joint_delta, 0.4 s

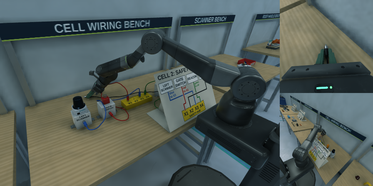R joints -32 78 36 38 28 -52, 767 465 16, 39 59 -71, 83 -55 0, 13. Torso joints 544. Base. Camera -136 704 553, 69 -51 -51, -59 -81 2

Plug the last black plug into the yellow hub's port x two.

R496452539445519582487 B500500500
